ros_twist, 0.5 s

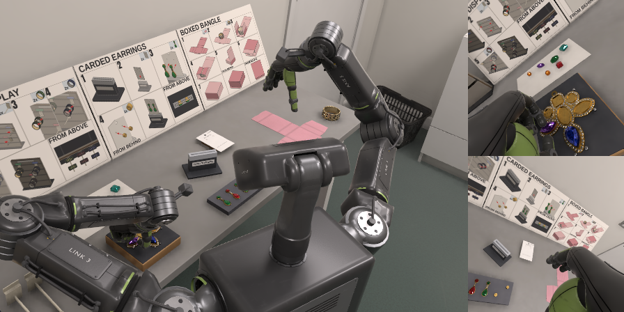R 439 -287 1173, 0 0 -100, 100 0 0, 96, tips 15 -12 123, 21 106 124, 4 106 125, -13 107 122, -28 104 102. L 392 145 888, 0 0 -100, -94 -35 0, 6, tips 18 -32 106, 18 -62 107, 7 -43 73, -10 -40 64, -22 -39 56. Base. Camera -416 447 1790, 66 -47 -59, -53 -85 8

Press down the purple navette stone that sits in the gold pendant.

right_twist: {linear: {x: 0.000, y: 0.000, z: 0.000}, angular: {x: 0.00, y: 0.00, z: 0.00}}
right_gripper: {position: 0.096}
right_thumb: {thumb_x: 0.000, thumb_y: 0.000, thumb_z: 0.000}
right_index: {index_x: 0.000, index_y: 0.000, index_z: 0.000}
right_middle: {middle_x: 0.000, middle_y: 0.000, middle_z: 0.000}
right_ring: {ring_x: 0.000, ring_y: 0.000, ring_z: 0.000}
right_little: {little_x: 0.000, little_y: 0.000, little_z: 0.000}
left_twist: {linear: {x: 0.001, y: 0.000, z: 0.013}, angular: {x: 0.00, y: 0.00, z: 0.00}}
left_gripper: {position: 0.012}
left_thumb: {thumb_x: 0.000, thumb_y: 0.008, thumb_z: 0.000}
left_index: {index_x: -0.001, index_y: -0.011, index_z: 0.002}
left_middle: {middle_x: 0.000, middle_y: 0.002, middle_z: 0.001}
left_ring: {ring_x: 0.001, ring_y: 0.002, ring_z: 0.003}
left_little: {little_x: -0.001, little_y: -0.002, little_z: 0.002}
cmd_vel: {linear: {x: 0.000, y: 0.000}, angular: {z: 0.000}}
